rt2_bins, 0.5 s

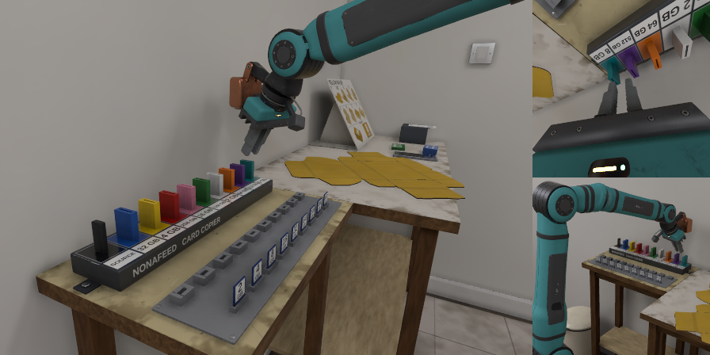R 753 -153 108, 48 -15 -86, 30 95 0, 15. Camera 415 482 258, 41 -87 -29, -90 -44 4

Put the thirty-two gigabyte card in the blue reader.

0 79 177 131 128 128 52 219
